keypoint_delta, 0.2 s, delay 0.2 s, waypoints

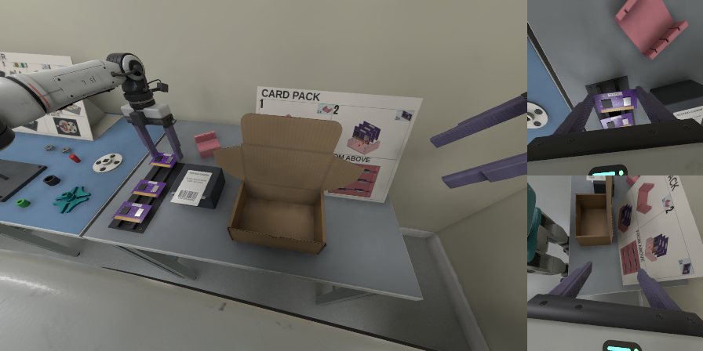R 339 233 229, -50 85 20, 37 0 93, 100. L -336 426 439, 4 98 -20, 97 -8 -23, 91. Base. Camera 485, 0 78 63, 100 0 0

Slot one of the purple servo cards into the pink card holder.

R500500499 L501486506555465524601511572 B500500500
